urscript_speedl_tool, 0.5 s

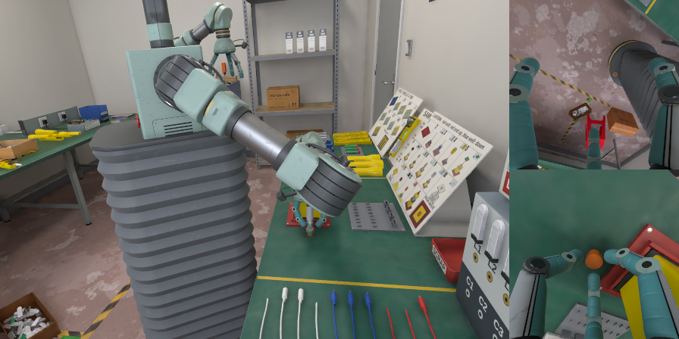R 126 500 789, 0 100 0, 20 0 98, 32, tips 0 -24 147, 21 12 147, -21 12 147. L -126 100 1397, 0 100 0, 76 0 -65, 142, tips 0 82 147, 71 -41 147, -71 -41 147. Base. Camera 532, -3 37 93, 100 8 0

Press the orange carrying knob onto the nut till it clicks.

speedl(in_tool([-0.001, 0.000, 0.012, -0.01, -0.01, 0.00]), a=5) # right
rq_move(206) # right
set_thumb([0.000, 0.010, 0.000]) # right
set_index([-0.009, -0.004, 0.000]) # right
set_middle([0.008, -0.005, 0.000]) # right
speedl(in_tool([0.000, 0.000, 0.000, 0.00, 0.00, 0.00]), a=5) # left
rq_move(0) # left
set_thumb([0.000, 0.000, 0.000]) # left
set_index([0.000, 0.000, 0.000]) # left
set_middle([0.000, 0.000, 0.000]) # left
set_base([0.000, 0.000, 0.000])
